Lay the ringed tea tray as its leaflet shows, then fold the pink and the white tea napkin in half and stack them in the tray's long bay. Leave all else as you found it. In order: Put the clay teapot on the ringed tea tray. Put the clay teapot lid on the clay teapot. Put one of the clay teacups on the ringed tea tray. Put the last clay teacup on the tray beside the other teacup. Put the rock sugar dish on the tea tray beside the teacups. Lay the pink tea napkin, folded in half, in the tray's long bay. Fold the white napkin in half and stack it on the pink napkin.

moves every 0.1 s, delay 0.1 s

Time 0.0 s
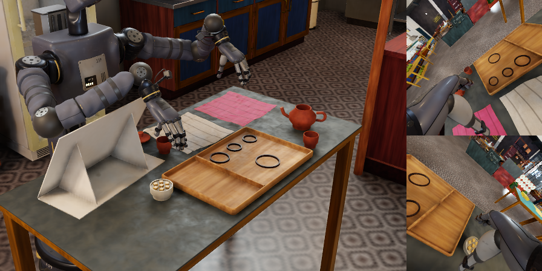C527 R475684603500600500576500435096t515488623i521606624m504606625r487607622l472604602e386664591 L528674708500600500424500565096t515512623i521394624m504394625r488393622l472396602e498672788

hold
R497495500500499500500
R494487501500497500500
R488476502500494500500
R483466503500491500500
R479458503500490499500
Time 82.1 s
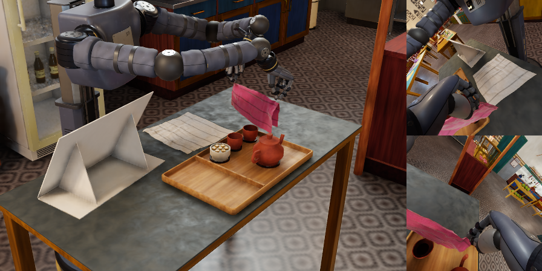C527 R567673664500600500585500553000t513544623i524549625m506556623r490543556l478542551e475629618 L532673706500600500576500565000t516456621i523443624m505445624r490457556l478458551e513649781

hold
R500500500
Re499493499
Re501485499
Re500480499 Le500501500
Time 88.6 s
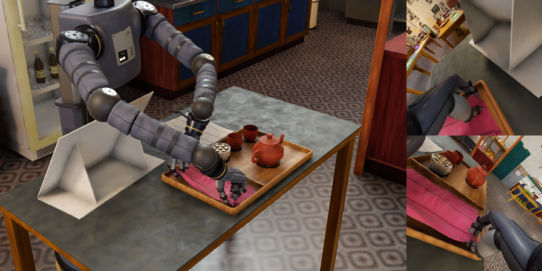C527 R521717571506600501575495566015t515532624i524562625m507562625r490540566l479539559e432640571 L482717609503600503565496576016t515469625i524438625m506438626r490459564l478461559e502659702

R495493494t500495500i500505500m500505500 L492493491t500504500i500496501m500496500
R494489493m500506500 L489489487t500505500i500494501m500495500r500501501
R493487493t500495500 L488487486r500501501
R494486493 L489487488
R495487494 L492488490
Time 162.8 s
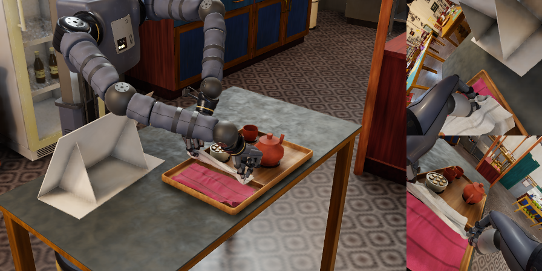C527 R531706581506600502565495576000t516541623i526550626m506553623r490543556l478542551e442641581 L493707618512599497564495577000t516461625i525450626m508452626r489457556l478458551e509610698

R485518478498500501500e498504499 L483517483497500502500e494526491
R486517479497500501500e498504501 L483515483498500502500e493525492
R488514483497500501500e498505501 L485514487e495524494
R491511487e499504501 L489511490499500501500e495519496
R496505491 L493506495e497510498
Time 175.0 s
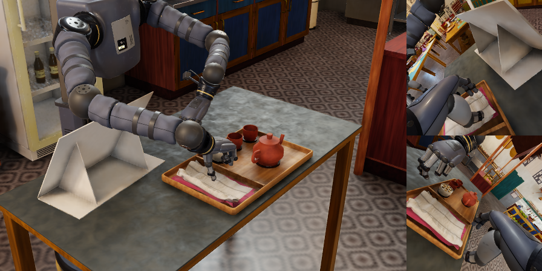C527 R511685567520597511560479578068t514505624i523588625m506588625r490541566l479539560e415635566 L489689628500600499564500577059t515490625i524416625m507416625r490460566l478461559e517639724

R477472516 L490464526
R479475514 L490467524
R484482511 L492476518
R490488507 L495484512
R496494503
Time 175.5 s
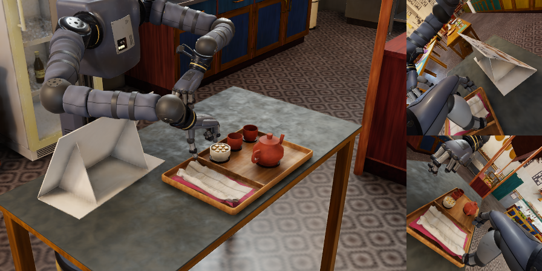C527 R500673575520597511560479578070t514504624i523589625m506589625r490541566l479539560e402630563 L484673640500600499564500577071t515496625i524411625m507411625r490460566l478461559e521632733

R499498501 L500498501
hold
hold
hold
hold
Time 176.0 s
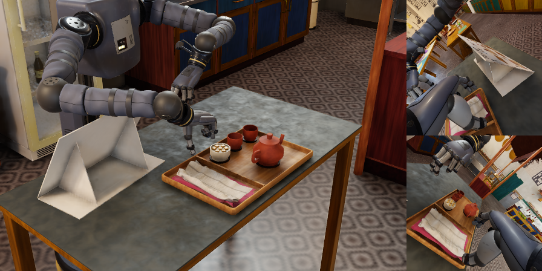C527 R500672575520597511560479577070t514504624i523589625m506589625r490541566l479539560e401630563 L484672640500600500564500577071t515496625i524411625m507411625r490460566l478461559e521632733

hold
hold
hold
hold
hold
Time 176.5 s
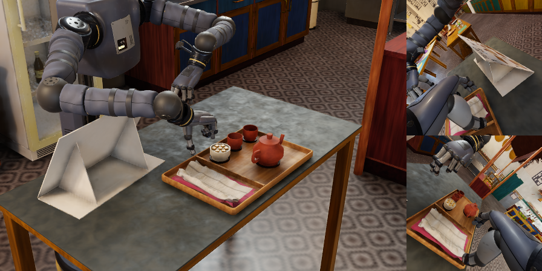C527 R500672575520597511560479577070t514504624i523589625m506589625r490541566l479539560e401630563 L484672640500600500564500577071t515496625i524411625m507411625r490460566l478461559e521632733

hold
hold
hold
hold
hold
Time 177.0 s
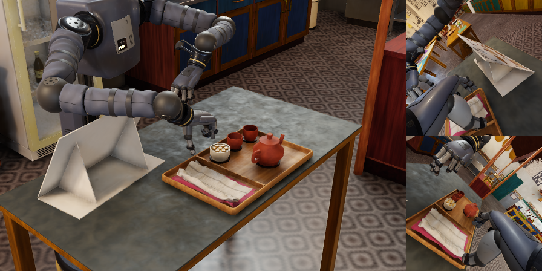C527 R500672575520597511560479577070t514504624i523589625m506589625r490541566l479539560e401630563 L484672640500600500564500577071t515496625i524411625m507411625r490460566l478461559e521632733

done
